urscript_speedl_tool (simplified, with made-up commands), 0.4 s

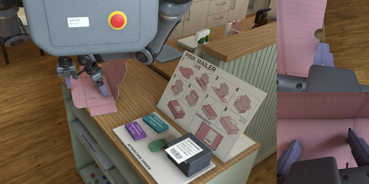R -185 783 1183, 28 95 14, 45 0 -90, 94. L -364 788 1219, -1 100 -1, -96 -2 -28, 0. Base. Camera 801, 0 56 83, 100 -1 0

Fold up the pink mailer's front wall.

right: speedl(in_tool([0.000, 0.000, 0.000, 0.00, 0.00, 0.00]), a=5)
right: rq_move(0)
left: speedl(in_tool([-0.001, -0.013, -0.057, 0.00, 0.00, 0.00]), a=5)
left: rq_move(255)
set_base([0.000, 0.000, 0.000])
